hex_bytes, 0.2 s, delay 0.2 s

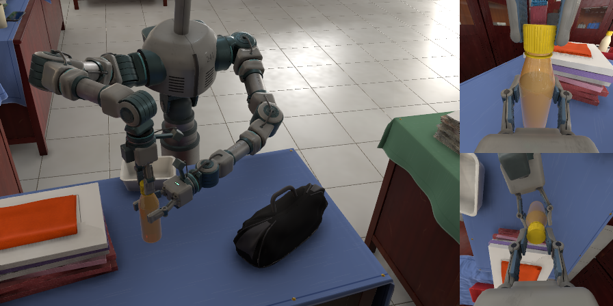R -188 732 871, 1 100 0, 54 -1 -84, 32. L -194 818 863, -72 5 -70, -70 1 72, 51. Base. Camera 922, 2 59 81, 100 -3 0

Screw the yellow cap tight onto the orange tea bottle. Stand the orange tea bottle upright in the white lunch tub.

8027FB8007FC8028DFC3F80080080080080080090B800800800
